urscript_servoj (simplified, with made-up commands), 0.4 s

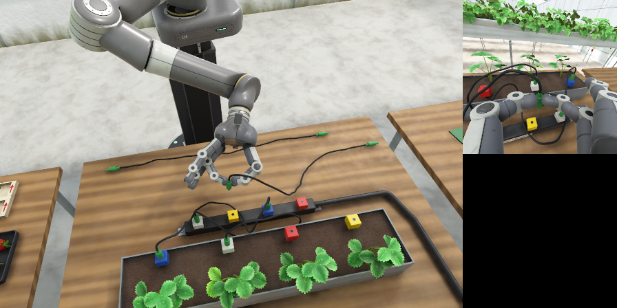R joints 46 82 58 124 50 -115 67, 692 -50 1003, 85 -43 -30, -42 -90 9, 6, tips 0 -16 158, 30 94 176, 0 13 161, -30 94 176. Torso joints 873. Base. Camera 1091 -137 1621, -61 15 -78, 30 95 -5
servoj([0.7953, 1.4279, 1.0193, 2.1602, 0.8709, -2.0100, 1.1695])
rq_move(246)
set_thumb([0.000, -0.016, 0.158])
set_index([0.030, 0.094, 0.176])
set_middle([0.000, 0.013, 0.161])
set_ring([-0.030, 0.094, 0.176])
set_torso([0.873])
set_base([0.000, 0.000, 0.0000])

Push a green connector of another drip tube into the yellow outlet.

servoj([0.7202, 1.6064, 0.9378, 1.9842, 0.7742, -2.1130, 1.3547])
rq_move(255)
set_thumb([0.000, 0.002, 0.146])
set_middle([0.000, -0.017, 0.140])
set_ring([-0.030, 0.093, 0.176])
set_base([0.000, 0.000, 0.0001])
